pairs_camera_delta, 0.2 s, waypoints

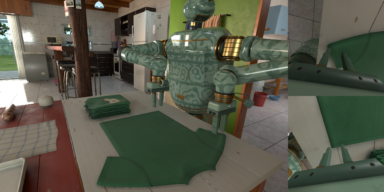R 73 43 856, -1 96 29, -87 14 -48, 31. L 299 134 640, -1 96 28, -86 13 -49, 36. Base. Camera 338, 2 -96 -29

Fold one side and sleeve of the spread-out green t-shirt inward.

R: position x=+0 y=+15 z=+6 rotation rx=+0.1 ry=-0.1 rz=+0.2 | L: position x=+1 y=+4 z=+2 rotation rx=+0.3 ry=-0.5 rz=+0.2 | base forward=+0 left=+0 turn_left=+0.0
